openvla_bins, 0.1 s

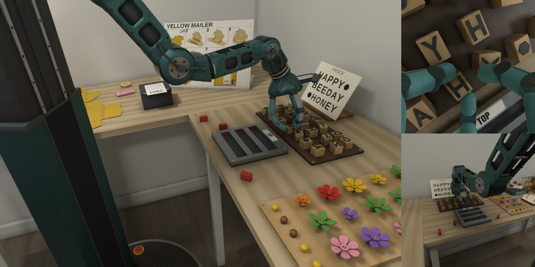R 276 -28 871, 22 97 11, -66 23 -72, 29, tips 0 -24 152, 18 10 151, -20 12 152. Base. Camera 1317, -9 -87 -49

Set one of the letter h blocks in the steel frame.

128 128 128 128 128 128 20 128 128 128 128 128 128 128 128 128 128 128 128
